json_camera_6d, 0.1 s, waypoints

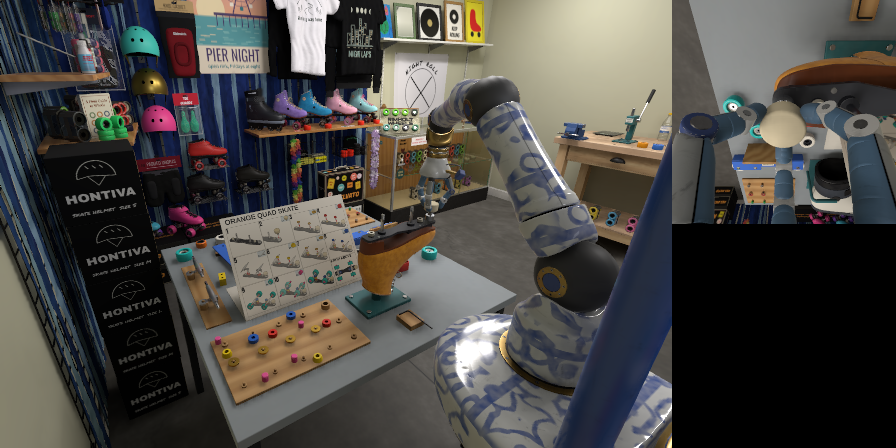R 293 -60 1088, 0 92 40, -100 1 -4, 36, tips 0 -27 146, 22 13 146, -23 13 146. Base. Camera 1424, 0 -92 -40
{"arm": {"position": [0.293, -0.060, 1.088], "rotation": [0.043, 0.398, -0.916, -0.999, 0.013, -0.041], "gripper": 0.036, "thumb": [0.000, -0.027, 0.146], "index": [0.022, 0.013, 0.146], "middle": [-0.023, 0.013, 0.146]}, "base": [0.000, 0.000, 0.000]}

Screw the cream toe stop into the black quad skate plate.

{"arm": {"position": [0.294, -0.058, 1.088], "rotation": [-0.009, 0.399, -0.917, -1.000, -0.008, 0.006], "gripper": 0.022, "thumb": [0.000, -0.011, 0.140], "index": [0.002, 0.001, 0.136], "middle": [-0.003, 0.002, 0.136]}, "base": [0.000, 0.000, 0.000]}
